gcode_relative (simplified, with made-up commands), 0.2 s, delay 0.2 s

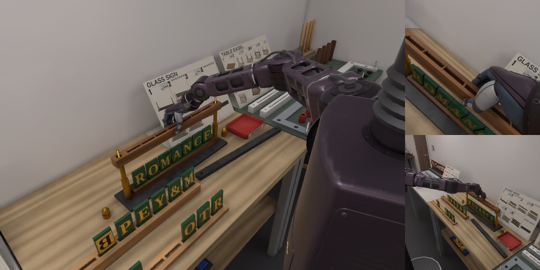R 555 -436 183, 7 19 -98, 98 -21 3, 23, tips 14 21 104, 17 58 105, 4 56 106, -11 54 102, -23 53 91. Base. Camera 142 265 729, 32 -75 -58, -92 -38 -1

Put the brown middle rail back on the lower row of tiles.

G91 G1 X0.1 Y0.0 Z-0.5 A0.0 B0.0 C0.0 S7.6
